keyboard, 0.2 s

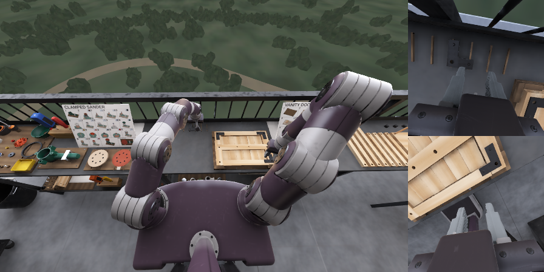R 357 674 299, 1 100 1, 95 -1 -31, 34. L -51 784 593, 1 97 25, 100 0 -1, 38. Base. Camera 870, 0 85 53, 100 0 0

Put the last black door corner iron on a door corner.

R> a1 L> a1 B 0 27 -0.1
